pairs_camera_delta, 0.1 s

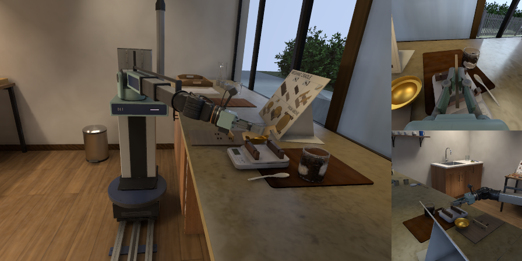R 207 -3 749, 93 33 -17, -24 19 -95, 5. Base. Camera 352, 5 -94 -34

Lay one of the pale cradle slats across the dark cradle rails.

position x=+12 y=+11 z=-20 rotation rx=+3.6 ry=-11.7 rz=+4.0 grip=-5 | base forward=+0 left=+0 turn_left=+0.0
